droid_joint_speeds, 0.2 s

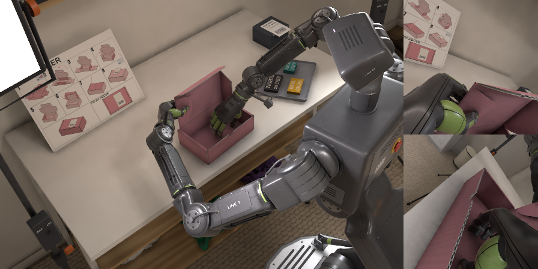R joints 93 29 -122 92 101 -20 -32, 504 -37 818, 22 0 -98, 13 99 3, 49, tips 13 18 124, 20 83 125, 4 81 125, -13 82 121, -27 84 110. L joints 43 30 -35 81 92 -44 29, 596 69 955, -9 -92 -37, -100 9 0, 3, tips 15 -41 123, 20 -59 125, 4 -59 124, -13 -59 122, -28 -58 110. Torso joints 392. Base. Camera -294 837 2017, 51 -48 -72, -74 -67 -9

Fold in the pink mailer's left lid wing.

[0.00, 0.00, 0.00, 0.00, 0.00, 0.00, 0.00, 0.46, 0.000, 0.000, 0.000, 0.000, 0.000, 0.000, 0.000, 0.000, 0.000, 0.000, 0.000, 0.000, 0.000, 0.000, 0.000, -0.02, 0.02, 0.02, 0.02, 0.02, -0.01, -0.01, 1.00, -0.012, 0.087, 0.038, 0.004, -0.057, 0.021, -0.001, -0.028, 0.012, -0.002, -0.024, 0.010, -0.001, -0.010, -0.002, 0.000, 0.000, 0.000, 0.00]
